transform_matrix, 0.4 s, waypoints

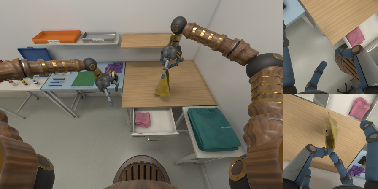R 762 -195 1159, 8 0 -100, 41 91 3, 0, tips 0 -11 175, 115 0 177, 0 9 173, -116 0 177. L 662 243 990, 5 -26 -97, 20 -94 26, 44, tips 0 32 179, 146 0 158, 0 -32 179, -146 0 157. Base. Head 0 52. Camera 114 1 1657, 61 0 -79, 0 -100 0
right matrix: -0.907 0.413 0.078 0.762 0.414 0.910 0.002 -0.195 -0.070 0.034 -0.997 1.159; gripper: 0.000; thumb: 0.000 -0.011 0.175; index: 0.115 0.000 0.177; middle: 0.000 0.009 0.173; ring: -0.116 0.000 0.177
left matrix: 0.979 0.197 0.049 0.662 0.203 -0.945 -0.257 0.243 -0.004 0.262 -0.965 0.990; gripper: 0.044; thumb: 0.000 0.032 0.179; index: 0.146 0.000 0.158; middle: 0.000 -0.032 0.179; ring: -0.146 0.000 0.157
base: 0.000 0.000 0.000
head: -0.001 0.909

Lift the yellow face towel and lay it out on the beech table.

right matrix: -0.877 0.469 0.102 0.754 0.472 0.882 0.003 -0.181 -0.089 0.051 -0.995 1.197; thumb: 0.000 0.008 0.162; index: 0.116 0.000 0.177; middle: 0.000 -0.017 0.152; ring: -0.115 0.000 0.177
left matrix: 0.979 0.197 0.049 0.662 0.203 -0.945 -0.257 0.243 -0.004 0.261 -0.965 0.989; index: 0.147 0.000 0.157; ring: -0.145 0.000 0.158
head: 0.000 0.909
